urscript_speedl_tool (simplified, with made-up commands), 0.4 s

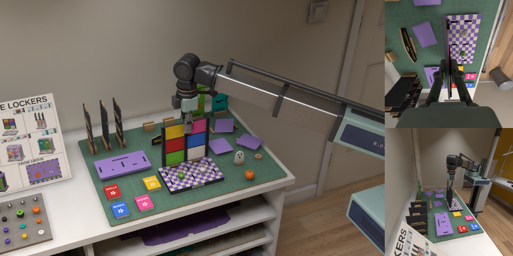R -7 912 1326, -1 100 0, 39 1 -92, 9. Base. Camera 1095, 1 57 82, 100 -1 0

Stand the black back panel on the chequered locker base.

speedl(in_tool([0.002, -0.001, 0.024, 0.00, 0.00, 0.00]), a=5)
rq_move(255)
set_base([0.000, 0.000, 0.000])
